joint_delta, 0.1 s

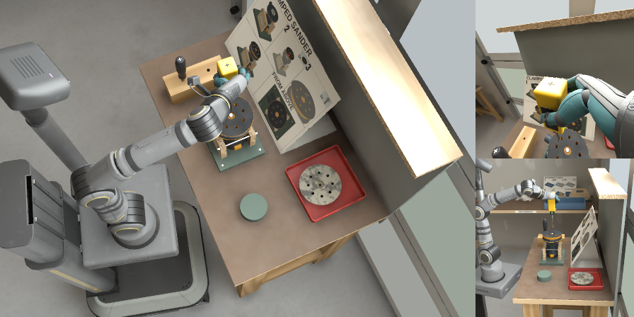R joints 1 -14 12 83 45 67 16, 381 233 376, -15 75 -64, 98 20 0, 36, tips 12 16 105, 17 64 106, 4 64 105. Torso joints 406. Base. Camera 290 -395 1586, 6 32 -95, 99 -16 1

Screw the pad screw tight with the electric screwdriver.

R507496462528528522448486t505533488i500479494m500487496
